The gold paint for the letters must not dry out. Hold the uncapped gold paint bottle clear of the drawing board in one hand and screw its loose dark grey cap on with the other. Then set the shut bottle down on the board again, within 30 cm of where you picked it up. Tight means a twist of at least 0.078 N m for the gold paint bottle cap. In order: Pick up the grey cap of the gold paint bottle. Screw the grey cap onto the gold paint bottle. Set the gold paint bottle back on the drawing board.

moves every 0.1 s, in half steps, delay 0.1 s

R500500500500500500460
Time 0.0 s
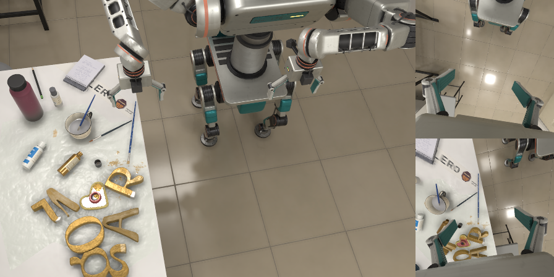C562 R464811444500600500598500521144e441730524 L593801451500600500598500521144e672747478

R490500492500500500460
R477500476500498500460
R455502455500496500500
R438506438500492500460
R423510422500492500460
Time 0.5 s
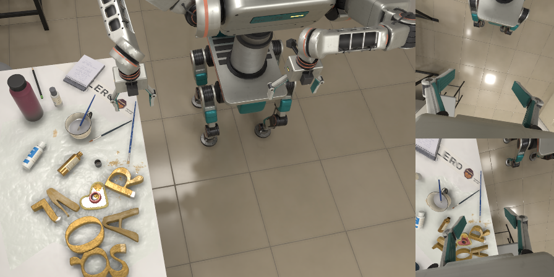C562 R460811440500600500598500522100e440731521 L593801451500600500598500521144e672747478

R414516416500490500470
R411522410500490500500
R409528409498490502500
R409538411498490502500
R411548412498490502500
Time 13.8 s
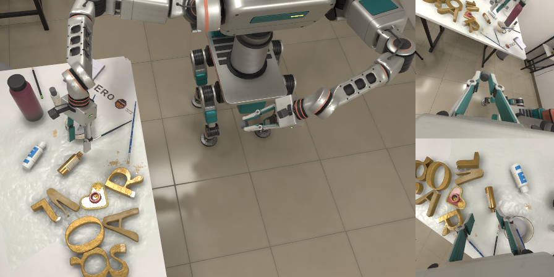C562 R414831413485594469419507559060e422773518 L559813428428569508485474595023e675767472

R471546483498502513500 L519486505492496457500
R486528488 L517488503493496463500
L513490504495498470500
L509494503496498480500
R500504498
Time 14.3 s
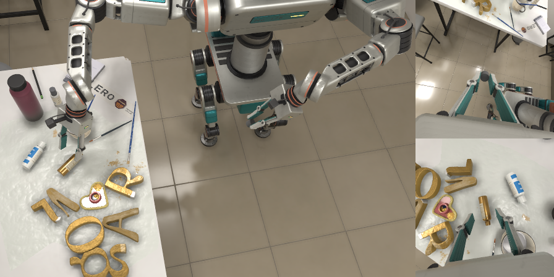C562 R407839410477592469420500560060e422775514 L562811429450586502476484596023e665750475

L502498500
L502500500500500498500
hold
L500500500
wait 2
R497516494500500500495
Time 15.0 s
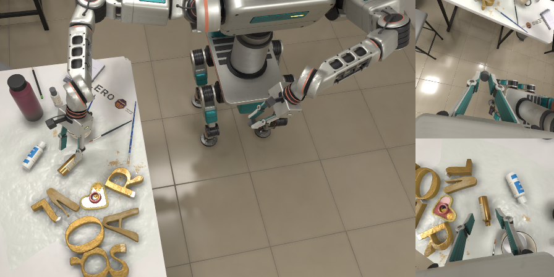C562 R407840410476592469420500560060e422775514 L563811429454589501475486596023e663748476

R492534489
R487554482502498498500
R484564478
R482562479
R487556482
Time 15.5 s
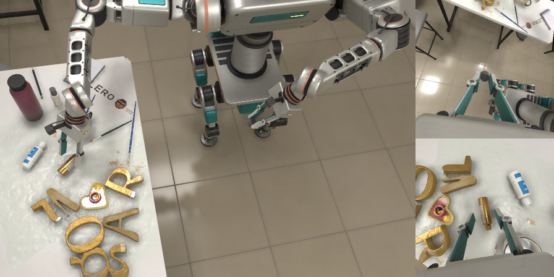C562 R406847407477592469420500560055e423778511 L563811429454589501475486596023e663748476

R487544486
R492532489
R495518495
hold
hold
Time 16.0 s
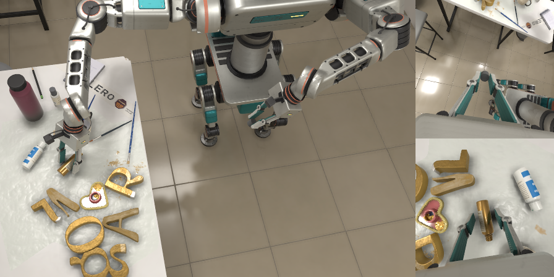C562 R403855405478592469420500559055e423782508 L563811429454589501475486596023e663748476

R500502500500500500460
R500502500500500500460
R500500500500500500460
R500500500
R500500500500500500460
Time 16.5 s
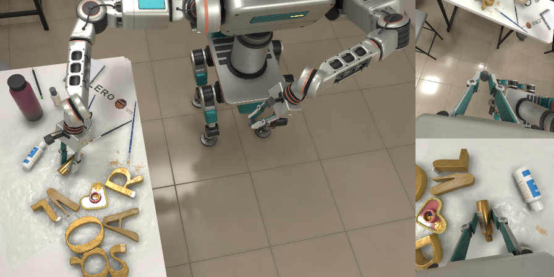C562 R403856405477592469420500559032e423782508 L563811429454589501475486596023e663748476

R500500500500500500490
R500500500500500500490
R500500500500500500490
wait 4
R502478500 L500500500512476500500
R506454501 L500500500524454500500
R521422504500504498500 L500500500535436500500
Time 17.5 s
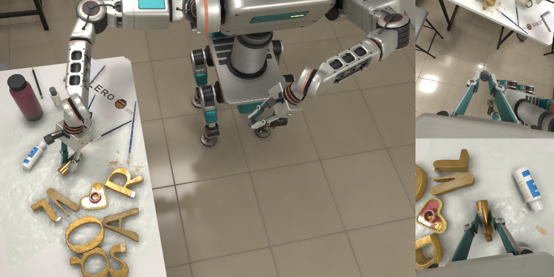C562 R404854404477592469420500559031e423782508 L563811429454589501470483594023e663748476

R540404509503506493500 L500500500538428499500
R566400515505512485500 L500500500538426499500e491482508
R589406519510518478500 L500500500538424499500
R607420522513524471500 L500500500538424499500
R622432525515526469500 L500500500538424499500
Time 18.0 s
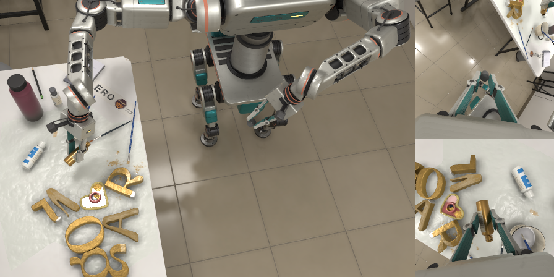C562 R415836407483595473424505565031e423779509 L563811429454589501430463561023e661745477

R629446526515526469500 L500500500538424499500
R635458529515526469500 L500500500538424499500
R639468528514526467500 L500500500540424499500
R641476528516526467500 L500498500540424499500e488480510
R643482527516526467500 L500500500540426499500
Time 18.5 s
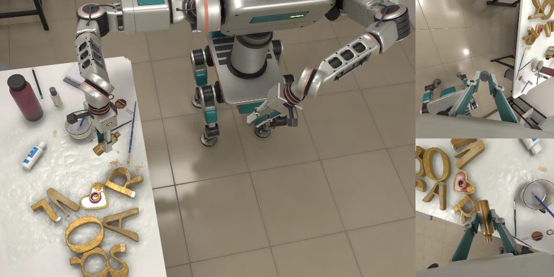C562 R440826412499598483440513579031e424783504 L563811429454589501411454506023e660742479

R643488529516526467500 L500500500538426499500
R645494529514526467500e508516474 L500500500538424499500
R645496529514526467500e508510476 L500500500538424499500
R645500529514526467500 L500500500538424499500
R645504529514526467500 L500500500538424499500e497492505
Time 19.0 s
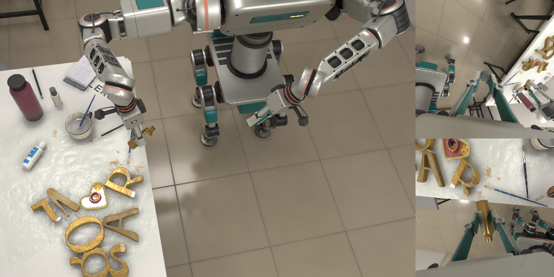C562 R469824417518598490458517589031e426787498 L563811429454589501423461450023e657738481

R645508529514526467500 L500500500538424499500
R647510527514526465500 L500500500541424501500e501504496
R645512527514526465500 L500498500541424501500
R645516525514526465500 L500500500541424501500e501504496
R645518525514526467500 L500500500538426499500e504502499
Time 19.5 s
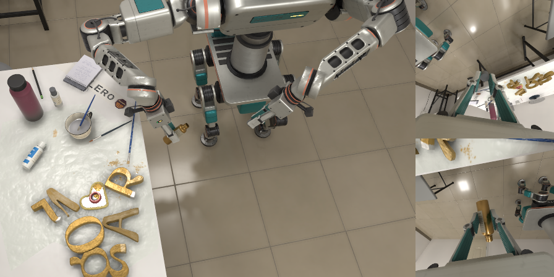C562 R497826423538592494479515596031e427790494 L563811429453588501461481410023e657737482

R645520525514526467500 L500500500538426499500
R645522525512526467500 L500500500538426499500e498496502
R642524523512526465500 L500498500540424499500e500498502
R636528523512526467500 L500500500540424499500
R627530520511524470500 L500500500538428499500e504504497
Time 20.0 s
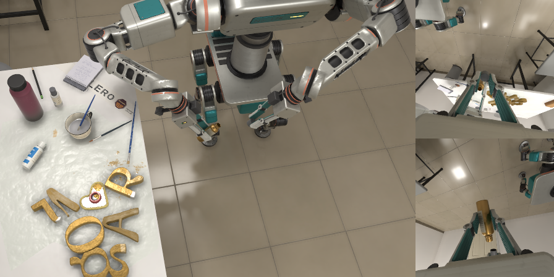C562 R525830427555583493499509600031e430795489 L563811430453588501512507401023e657736482

R608532515508516478500 L500500498526448499500
R588530513504510487500 L500500500516470499500
R560524508
R539520503
R520512500
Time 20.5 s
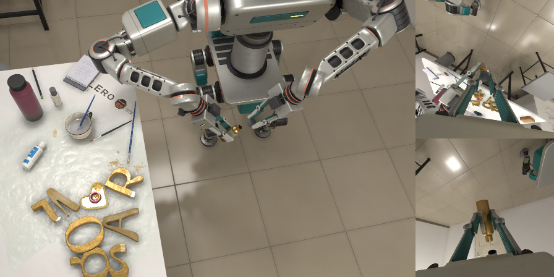C562 R544836430564577491509504600031e434803483 L563811429454589501539522410023e657737482

hold
hold
hold
hold
hold
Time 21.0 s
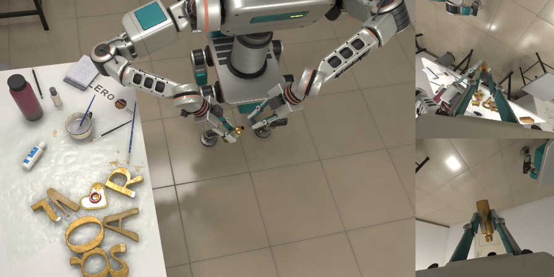C562 R546837430564576491509504600031e435805482 L563811429454589501539522410023e657737482

hold
hold
hold
hold
hold
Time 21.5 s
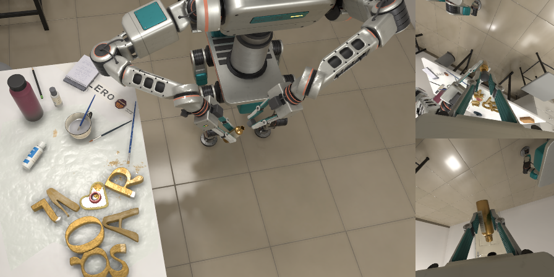C562 R546837430564576491509504600031e435805482 L563811429454589501539522410023e657737482

hold
hold
hold
hold
hold
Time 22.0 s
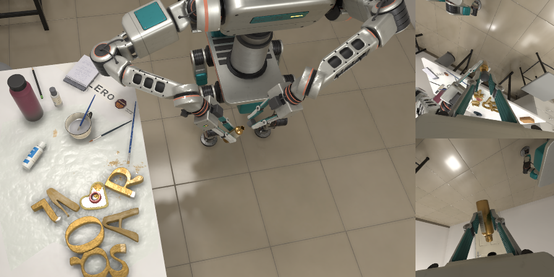C562 R546837430564576491509504600031e435805482 L563811429454589501539522410023e657737482

hold
hold
hold
hold
hold
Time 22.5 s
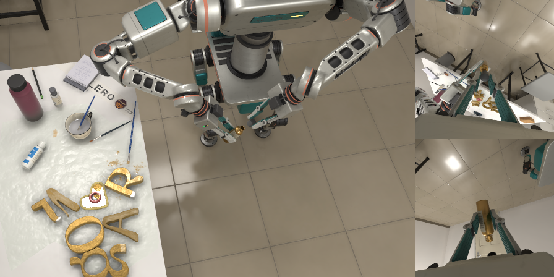C562 R546837430564576491509504600031e435805482 L563811429454589501539522410023e657737482

hold
hold
hold
hold
hold
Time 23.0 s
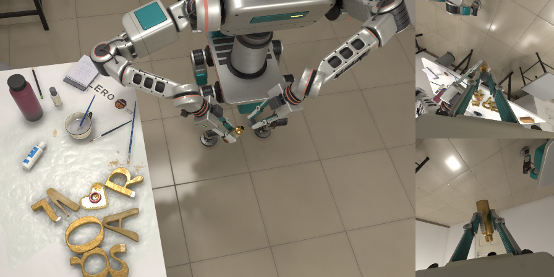C562 R546837430564576491509504600031e435805482 L563811429454589501539522410023e657737482

L492510501
L484522501e496516489
L478532502e499532482
L476538500498500500500e502542475
L478536500e499544474
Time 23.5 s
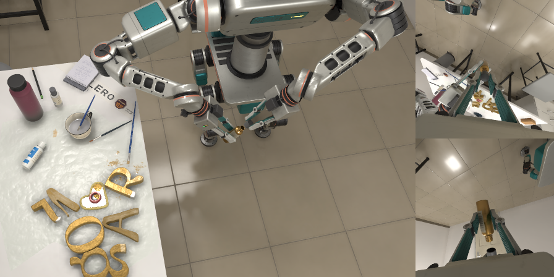C562 R546837430564576491509504600031e435805482 L560814430454589502539522410023e656739480

R500500502 L478534502e502540479
L482532499e500540480
L486528499e499532484
L490520500e500522490
L494512501
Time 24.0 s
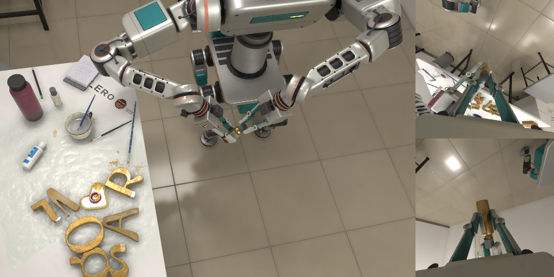C562 R546837430564576491509504600031e435805482 L557821430454589501539521410023e656747476

hold
L498506498500498500500
hold
hold
hold
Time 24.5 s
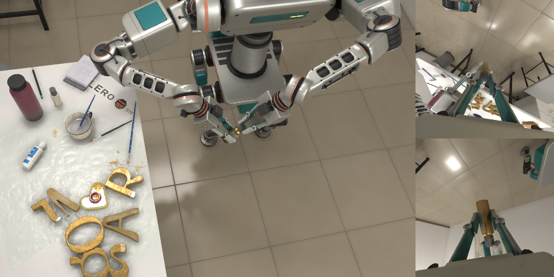C562 R545838430564577491509504600031e435805482 L556821430453588501539522410023e656749475

hold
L500504498480538500500
L500504500459574499500
L500504500443606500500
L500504498437616501500
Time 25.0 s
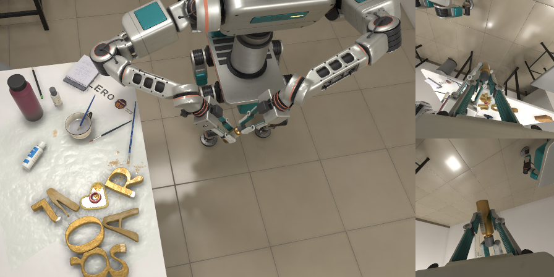C562 R545838430564577491509504600031e435805482 L556821430453588501518511402023e656750475

L500504498435620501500
L498504498435622501500
L498504498435622501500
L498504498433622502500
L498504498433622502500
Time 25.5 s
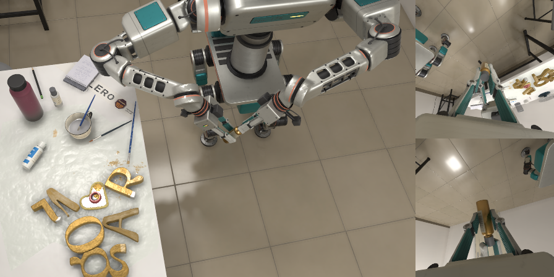C562 R546838430563577491509505600031e435805482 L556821430454589502441471425023e658755473

L500502498434622504500
L500502500434622504500
L500504498434624504500
L498502498434624504500
L498502500436624503500
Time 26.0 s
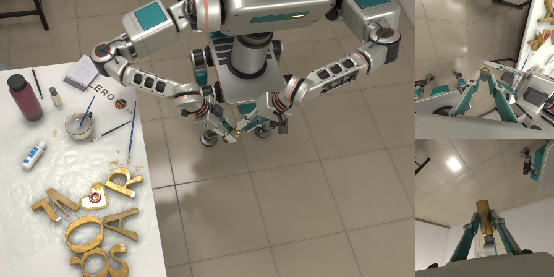C562 R546838430563577491509504600031e436805482 L556821430454589502412454510023e659758471

L498502500436622503500
R502498500 L498502500436622503500
L498502500436624503500
L498502500436624503500
L498504500438624503500
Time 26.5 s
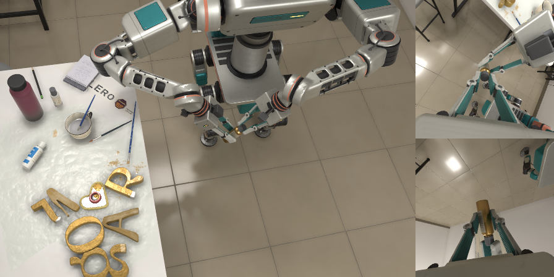C562 R546837430563577491509504600031e436805481 L556821430455589501456477587023e659761471

L500502500438624503500
L500502500438624503500
L500502500438624503500
L500502500438622503500
L500502500437620501500
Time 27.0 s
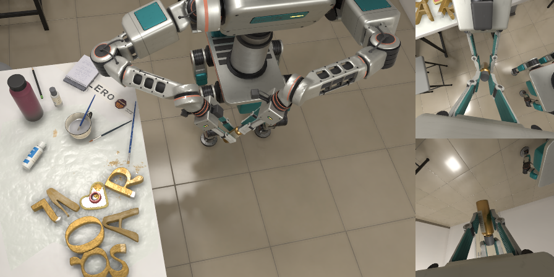C562 R546837430563577492509503600031e436805481 L556821430455589501538519591023e660763470

L498502500443610502500
L498502500449598501500
L500502500460582501500
L500502500467564500500
L500502500480542500500
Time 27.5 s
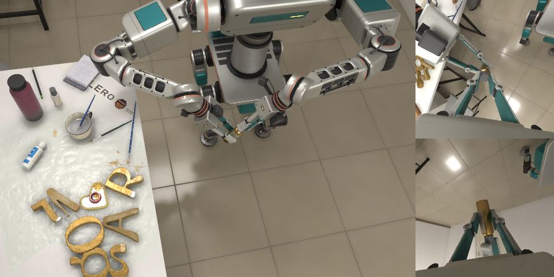C562 R546837430564576490510504599032e435805482 L556822430454589500583543536023e661765470

L498502500
L498502500494514499500
hold
hold
hold
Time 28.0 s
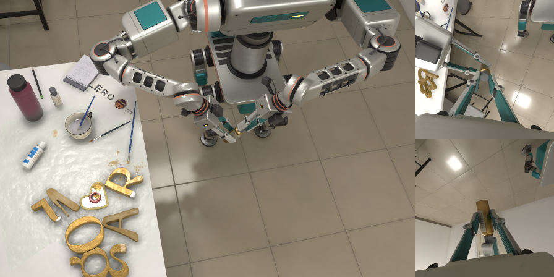C562 R546837430564576489511505599031e435804482 L556822430454589501587545522023e660765470

hold
L498502500498504500537
hold
hold
hold
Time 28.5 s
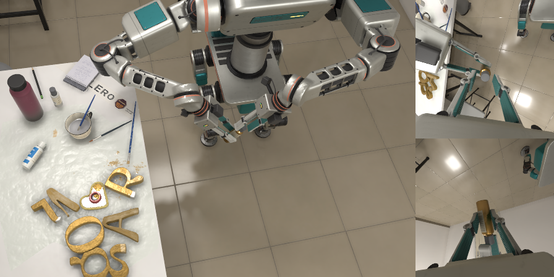C562 R546837430564576491509504600031e435805482 L556822430454589501587545520059e660765470

hold
hold
L508486501
L520462500
R492494499 L533436500
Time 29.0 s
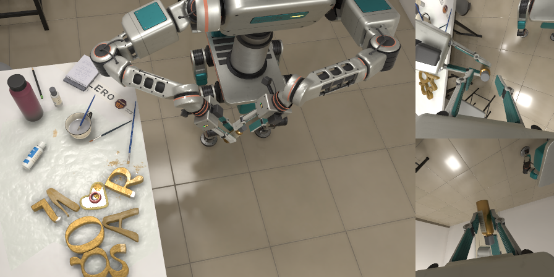C562 R546837430564576491509504600031e436805482 L556821430454589501587545520060e660765470

R478484500 L542418499
R453476496498498502500 L542418499
R425470491497492509500 L536430500
R398466486495486515500 L527450501
R379464481492480522500 L514470501
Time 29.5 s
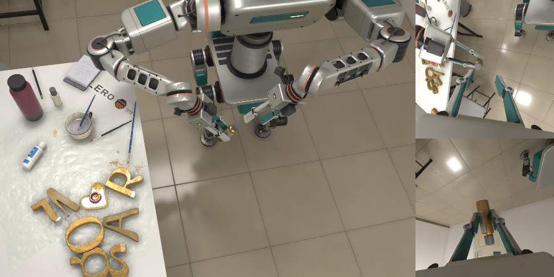C562 R538834429562578492507505600031e433801485 L564807429454589501587545520060e666758472

R364468479489476528500
R358470477488474533500
R353472475488472533500
R353476475488472535500 L500500500
R353480475488472535500
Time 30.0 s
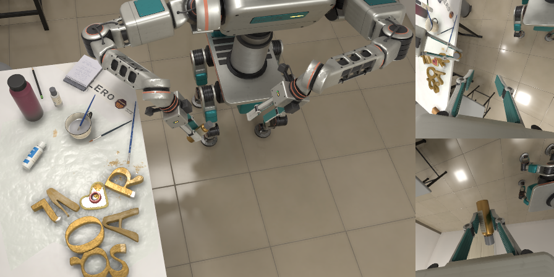C562 R511827425548587494489513599031e429793492 L565804430454589501587545520060e667756473

R353482473486472535500
R351484474486472535500
R351488472486472535500
R351492472486472535500
R351496472488472535500
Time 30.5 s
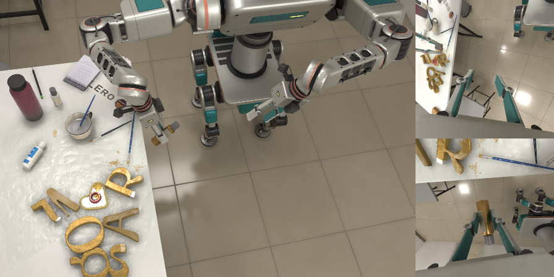C562 R482824420529596493467517593031e427789495 L565804430454589501587545520060e667756473

R351498472488474535500
R349502472486474535500
R349506472486474535500
R350510470486472535500
R350516470486472535500
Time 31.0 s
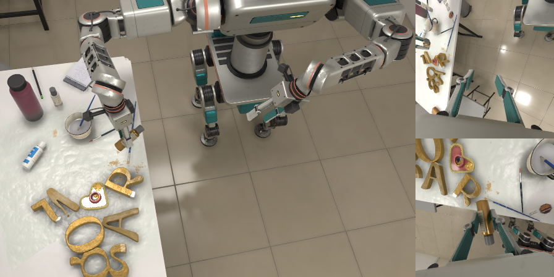C562 R452824414509599488447515583031e425786499 L565804430454589501587545520060e667756473

R352524469486472535500
R355534471484474535500
R359542470484472535500
R363556472484472535500
R371572472484472535500
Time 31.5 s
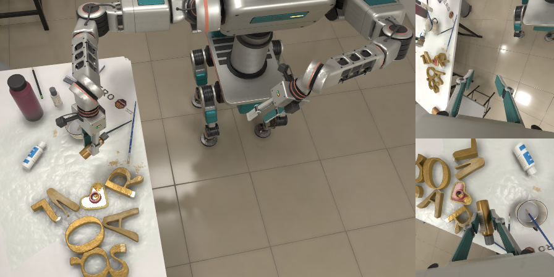C562 R424830409490597479429508570031e424783505 L565804430454589501587545520060e667756473

R388586477485476531500
R412596483490482522500
R439596489492490514500
R462588493
R481572495497498505500
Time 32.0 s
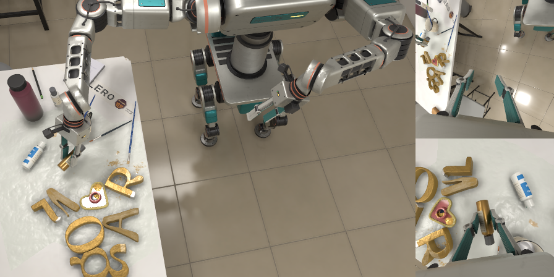C562 R405847405478593470420500560031e423780508 L565804429454589501587545520060e667756473

R493552497 L500500500
R498534500
hold
hold
hold
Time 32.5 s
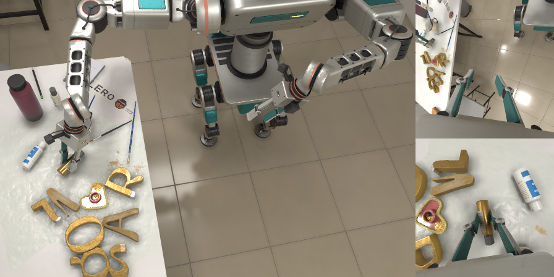C562 R403855405477592469420500560031e423781508 L565804430454589501587545520060e667756473

hold
hold
hold
hold
R500504498500500500528
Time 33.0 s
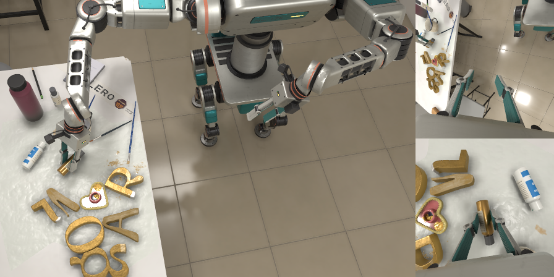C562 R403855405477592469420500560031e423781508 L565804430454589501587545520060e667756473

hold
R500504498
hold
hold
hold
